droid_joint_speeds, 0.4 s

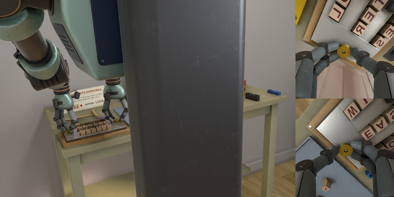R joints 45 -13 40 -9 -85 -42, 621 -107 42, 0 0 -100, 62 78 0, 20, tips 0 -19 146, 12 18 146, -12 18 147. L joints 46 -14 38 -10 -84 40, 622 93 43, 1 0 -100, -87 -49 0, 20, tips 0 19 146, 12 -18 147, -12 -18 147. Torso joints 837. Base. Camera -489 233 479, 87 -38 -30, -42 -91 -7

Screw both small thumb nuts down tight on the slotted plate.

[0.00, 0.00, -0.01, -0.01, 0.00, 1.62, 0.98, 0.000, 0.018, -0.009, 0.000, -0.010, -0.004, 0.000, -0.012, -0.006, 0.00, 0.00, 0.00, 0.00, -0.01, -1.63, 0.99, 0.000, -0.022, -0.009, 0.000, 0.014, -0.004, 0.000, 0.016, -0.007, 0.000, 0.000, 0.000, 0.000]
